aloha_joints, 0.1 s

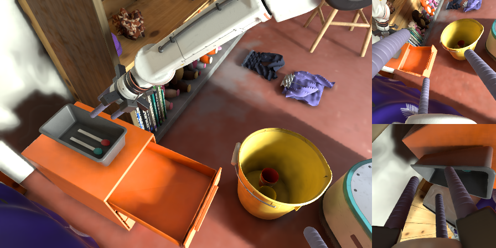R joints 114 15 -12 61 46 -6 53, 884 -526 431, 70 -23 -68, -63 25 -74, 59. L joints 130 24 28 100 51 -60 60, 569 -21 558, -16 -88 -44, -93 29 -23, 116. Torso joints 243. Camera 744 -20 940, -13 -60 -79, -97 24 -3
[2.277, 0.419, 0.495, 1.746, 0.897, -1.040, 1.044, 1.00, 1.984, 0.266, -0.215, 1.067, 0.804, -0.111, 0.930, 0.51, 0.243]

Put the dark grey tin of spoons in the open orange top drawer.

[2.276, 0.419, 0.495, 1.745, 0.898, -1.041, 1.045, 1.00, 1.984, 0.265, -0.213, 1.070, 0.801, -0.105, 0.926, 0.51, 0.243]
